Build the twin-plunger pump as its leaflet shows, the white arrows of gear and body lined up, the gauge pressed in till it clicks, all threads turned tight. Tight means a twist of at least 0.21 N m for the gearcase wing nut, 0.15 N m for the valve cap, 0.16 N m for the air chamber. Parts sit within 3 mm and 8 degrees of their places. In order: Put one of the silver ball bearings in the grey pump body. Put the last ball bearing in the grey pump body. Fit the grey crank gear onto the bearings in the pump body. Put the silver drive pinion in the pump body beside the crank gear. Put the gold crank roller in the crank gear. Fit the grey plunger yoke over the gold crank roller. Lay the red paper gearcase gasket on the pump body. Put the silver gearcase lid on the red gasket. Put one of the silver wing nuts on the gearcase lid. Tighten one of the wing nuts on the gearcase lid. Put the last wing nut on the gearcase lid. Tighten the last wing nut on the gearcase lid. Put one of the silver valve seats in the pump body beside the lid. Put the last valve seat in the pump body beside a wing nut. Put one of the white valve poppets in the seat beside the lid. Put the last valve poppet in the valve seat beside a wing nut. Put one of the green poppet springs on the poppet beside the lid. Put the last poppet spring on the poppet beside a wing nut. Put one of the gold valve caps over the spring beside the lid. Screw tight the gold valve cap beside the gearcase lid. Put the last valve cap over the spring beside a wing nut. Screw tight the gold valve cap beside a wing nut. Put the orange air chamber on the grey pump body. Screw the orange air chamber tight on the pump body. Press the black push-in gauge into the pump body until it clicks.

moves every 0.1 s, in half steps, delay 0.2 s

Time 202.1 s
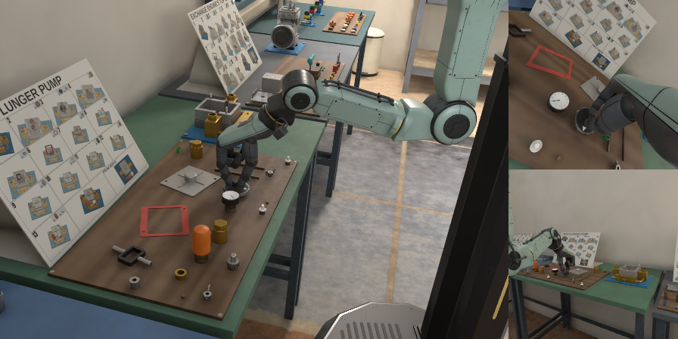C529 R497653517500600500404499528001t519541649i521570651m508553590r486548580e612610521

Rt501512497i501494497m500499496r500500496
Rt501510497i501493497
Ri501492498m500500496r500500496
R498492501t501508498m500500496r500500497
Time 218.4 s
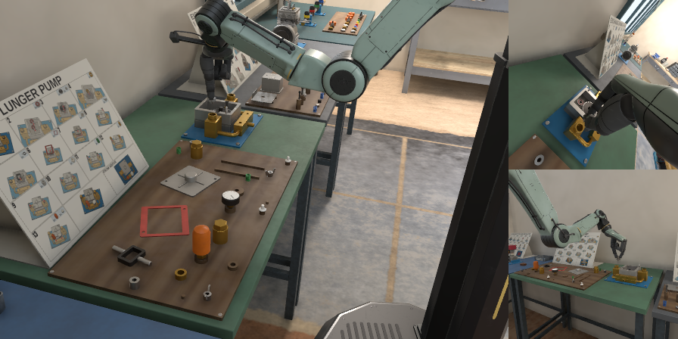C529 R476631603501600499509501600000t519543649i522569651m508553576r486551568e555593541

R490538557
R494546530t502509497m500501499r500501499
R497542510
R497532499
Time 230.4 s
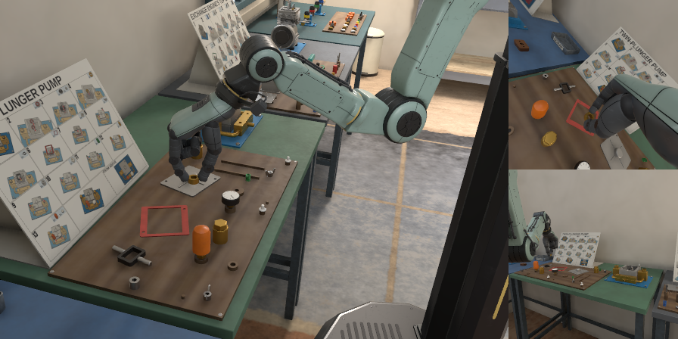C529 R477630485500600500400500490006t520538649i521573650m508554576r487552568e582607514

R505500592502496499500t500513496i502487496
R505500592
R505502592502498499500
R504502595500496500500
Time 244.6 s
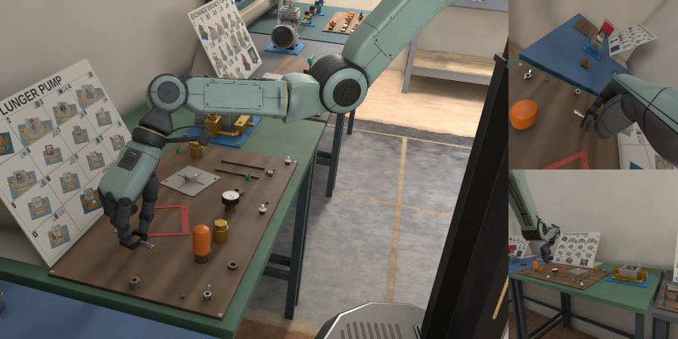C529 R452646456500600500450500413012t519535649i521578650m508553576r487551568e547589506

R510486560500506500500
R512490566501510497500
R513492570501512497500
R513492570500512500500
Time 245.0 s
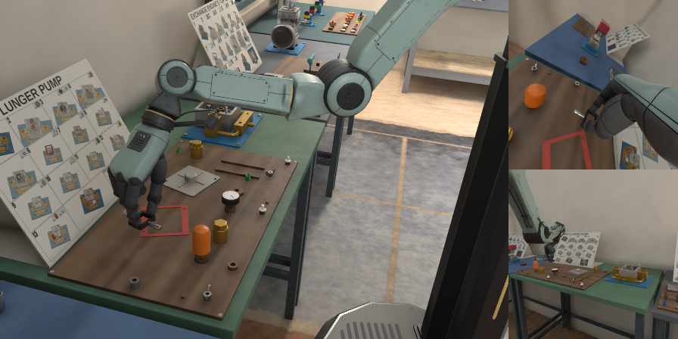C529 R455643468499600500447500415012t519535649i521578650m508553576r487551568e552593512

R515492569500514500500
R513492568501516497500
R513492568501516497500
R513492570500518500500
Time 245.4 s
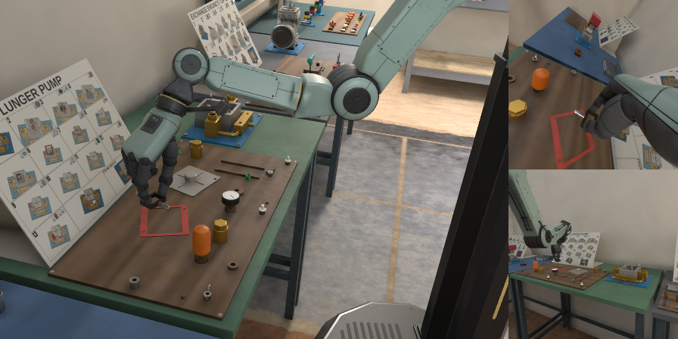C529 R458642484500600500439500421012t519535649i521578650m508553576r487551568e558597518

R513492570500518500500
R513492568501520497500
R513492568501520497500
R513494568502520499500
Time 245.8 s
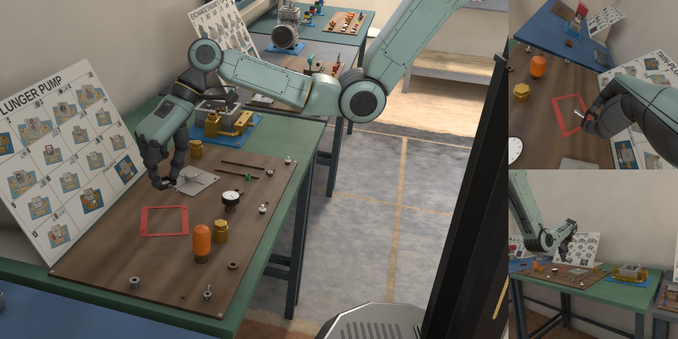C529 R460640497500600499430499429012t519535649i521578650m508553576r487551568e562600521

R512492566500520500500
R514492565500520500500
R514494565499520498500
R512492562502520499500
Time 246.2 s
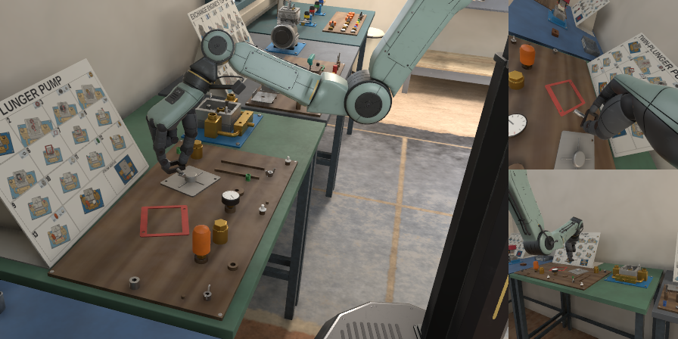C529 R464638514500600499418500442012t519535649i521578650m508553576r487551568e569602526

R512492562502520499500
R512492562500520500500
R511492562500520500500
R511492562502520499500
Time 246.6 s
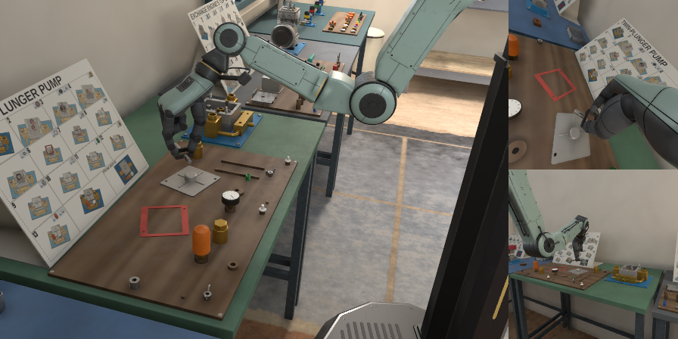C529 R467637528501600499410500455012t519535649i521578650m508553576r487551568e572604529

R512494560501520497500
R512494560499520498500
R512494562500520500500
R513492563500522500500
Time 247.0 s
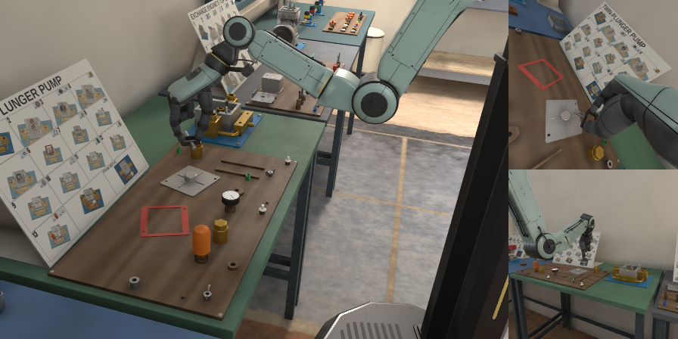C529 R469635541501600498405500470012t519535649i521578650m508553576r487551568e574604531

R513492563500520500500
R513492563502520499500
R511492564502520499500
R512492566500520500500
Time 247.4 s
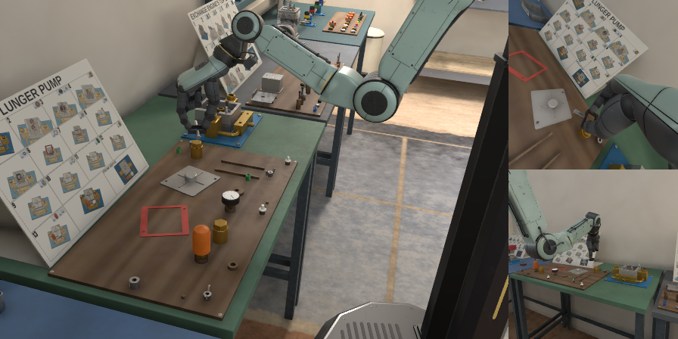C529 R472634553500600497401500483012t519535649i521578650m508553576r487551568e575604534

R515492567500520500500
R515492567500520500500
R513490568502520499500
R513492570502518499500
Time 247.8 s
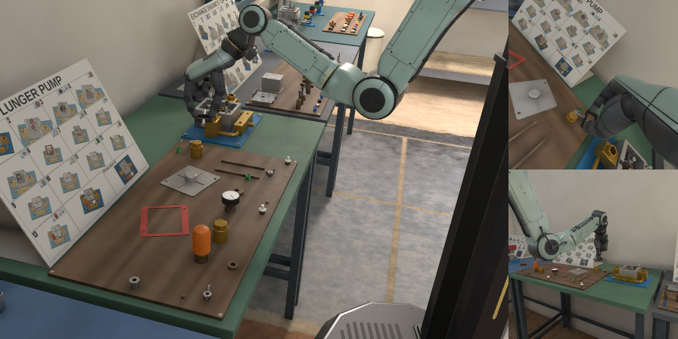C529 R475632570500600497400500501012t519535649i521578650m508553576r487551568e576604538

R513492570500518500500
R513490570500516500500
R513492570500516500500
R513494570502514499500
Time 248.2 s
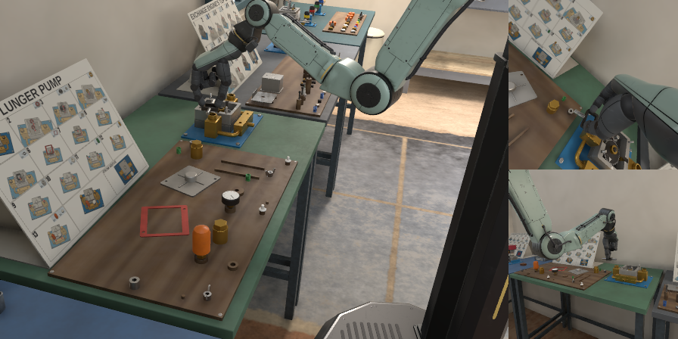C529 R478630585500600497401500515012t519535649i521578650m508553576r487551568e575602543

R513496568502514499500
R514502565500512500500
R513508563500510500500
R512516553
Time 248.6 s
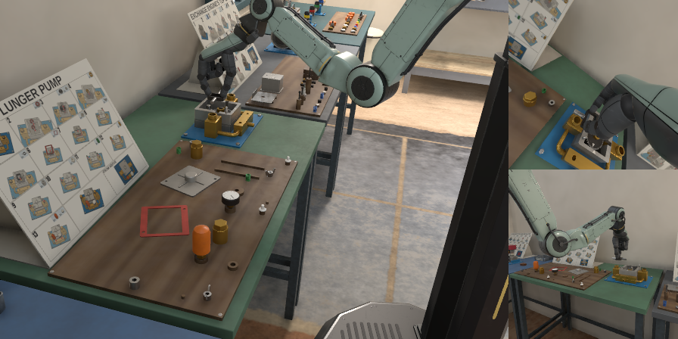C529 R481630600500600496403501525012t519535649i521578650m508553576r487551568e574600549

R509524541
R504530526
R503532514
R501528504
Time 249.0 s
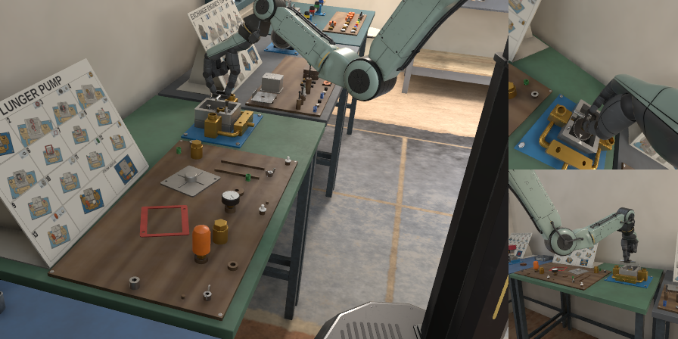C529 R483634611500600496404501528012t519535649i521578650m508553576r487551568e574599552

R502522499
hold
R500502500
hold
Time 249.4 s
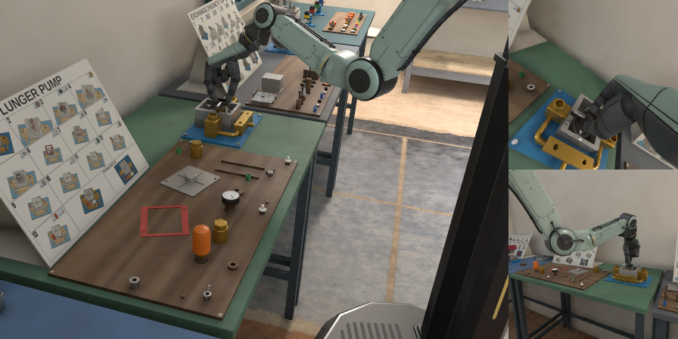C529 R483640612500600496404501528012t519535649i521578650m508553576r487551568e574599552

hold
hold
R499502498
R499506498
R499508498
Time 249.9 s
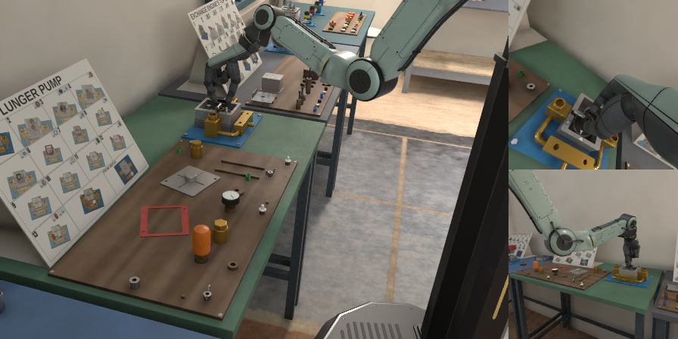C529 R483640612500600497404501528012t519535649i521578650m508553576r487551568e574599552

R500506500
R500506500
R500506500
R502504499
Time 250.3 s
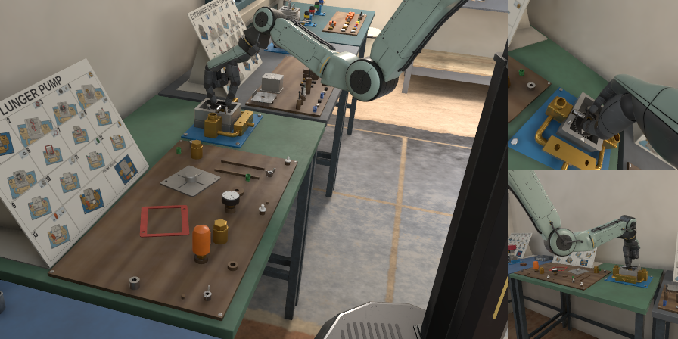C529 R483642612500600497404501528012t519535649i521578650m508553576r487551568e575600552

R502504499
R500506500
R500508500
R500508500
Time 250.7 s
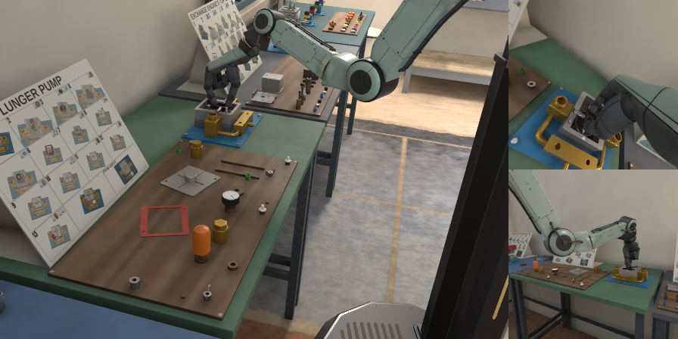C529 R483643612500600497404501528012t519535649i521578650m508553576r487551568e575600551

R500508500
R500508500
R500506500
R500504500
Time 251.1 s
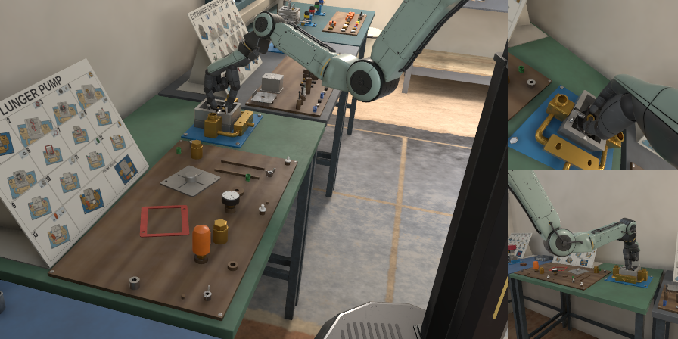C529 R483645612500600497404501528012t519535649i521578650m508553576r487551568e575600551

hold
hold
Ri504477492m500501500r500501500
Rt502518495i503483495m500500502r500500502
Rt501506498i501495498m500499509r500499506
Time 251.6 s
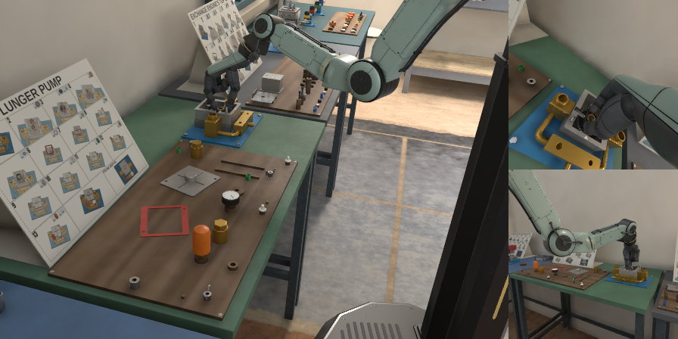C529 R483646612500600497404501528012t519535649i521578650m508553576r487551568e575600551

Rt500497500i499503500m500499508r500497511
Rt500495500i499504500m500500510
Ri498505500r500499506
Ri499503500m500499504
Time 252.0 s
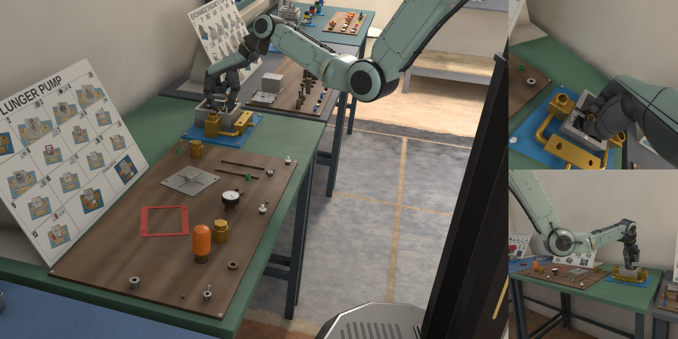C529 R483646612500600497404501529012t520534649i521578650m508552584r487549576e575600551

Rt500499500m500500502
R500498500i500499500
R500484500
R500470500
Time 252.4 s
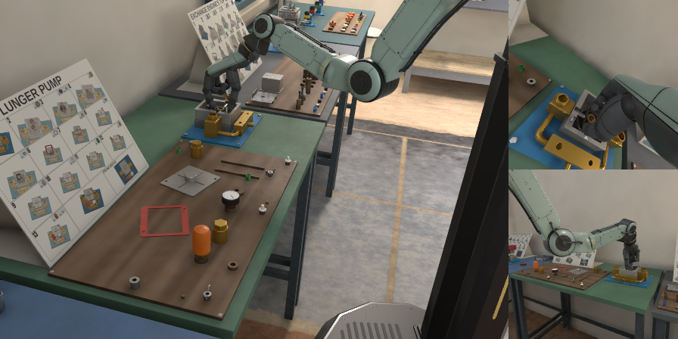C529 R483646612500600497404501528018t520530649i520583650m508552589r487548579e575600551

R500464500
R500466500
R500478500
hold
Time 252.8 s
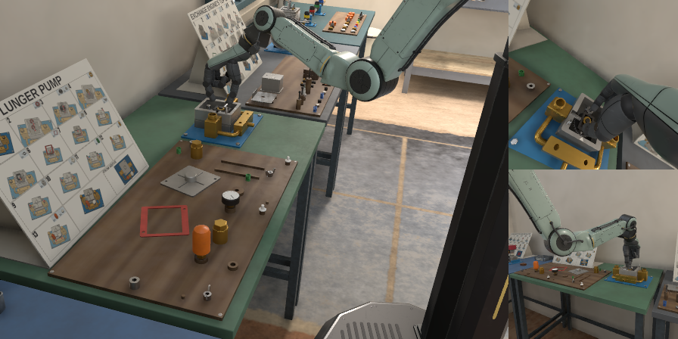C529 R483639612499600497404500528018t520530649i520582650m508552589r487548579e574599552

hold
hold
Rt500496501i500506502
Rt500483502i499520502
Rt500468501i499532501
